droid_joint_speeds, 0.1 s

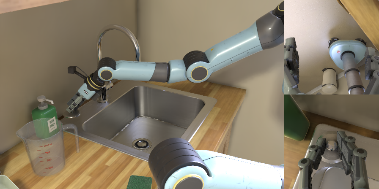R joints 53 16 41 -1 -53 -164, 756 -474 240, 62 -28 -73, -42 -91 0, 20. L joints 53 0 63 0 -115 0, 615 241 280, 0 0 -100, 0 -100 0, 104. Torso joints 525. Camera 738 512 772, -23 -86 -45, -96 27 -1

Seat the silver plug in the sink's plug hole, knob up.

[0.00, 0.00, 0.00, -0.01, 0.00, 0.00, 1.00, 0.00, 0.00, -0.01, 0.00, 0.00, 0.00, 0.00, 0.000]
